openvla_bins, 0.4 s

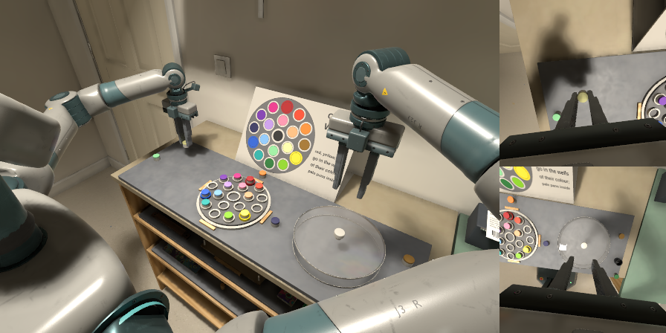R 223 46 622, 2 80 60, 81 34 -47, 44. L -249 -97 1079, 1 79 61, 84 32 -43, 25. Base. Camera 664, -1 -80 -61

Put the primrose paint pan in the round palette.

128 128 128 128 128 128 88 173 166 78 128 119 121 0 128 128 128
